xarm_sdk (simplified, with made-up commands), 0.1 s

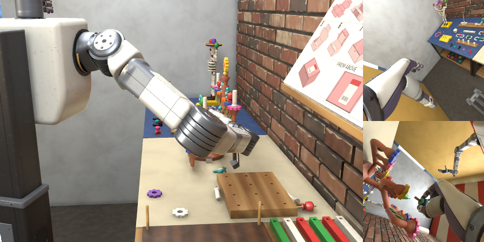R 421 -446 229, 99 9 14, -11 99 10, 6, tips 16 33 124, 16 63 125, 6 45 63, -10 43 56, -22 42 51. L 549 299 587, 0 0 -100, -100 0 0, 96, tips 15 12 123, 21 -106 124, 4 -106 125, -13 -107 122, -28 -104 102. Base. Camera -920 -696 601, 93 26 -28, 27 -96 -1
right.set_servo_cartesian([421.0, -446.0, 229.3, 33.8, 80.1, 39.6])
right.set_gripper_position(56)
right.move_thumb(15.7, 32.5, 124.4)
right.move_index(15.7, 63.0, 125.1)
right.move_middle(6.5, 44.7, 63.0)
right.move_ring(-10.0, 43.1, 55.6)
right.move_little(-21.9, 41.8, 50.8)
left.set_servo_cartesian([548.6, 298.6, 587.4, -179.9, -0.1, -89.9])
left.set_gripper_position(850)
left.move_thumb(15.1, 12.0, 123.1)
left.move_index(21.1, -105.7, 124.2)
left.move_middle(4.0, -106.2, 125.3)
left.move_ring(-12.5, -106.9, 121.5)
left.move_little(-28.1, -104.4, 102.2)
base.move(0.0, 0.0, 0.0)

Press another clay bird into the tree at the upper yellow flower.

right.set_servo_cartesian([433.3, -437.4, 226.6, 12.4, 80.4, 32.0])
right.set_gripper_position(0)
right.move_thumb(16.7, 40.5, 122.4)
right.move_index(16.7, 56.0, 123.1)
right.move_middle(6.4, 44.6, 63.2)
right.move_ring(-10.2, 43.4, 55.4)
right.move_little(-21.5, 41.8, 50.7)
left.set_servo_cartesian([548.7, 298.9, 587.4, -179.9, -0.1, -89.9])
base.move(0.0, -0.1, 0.0)
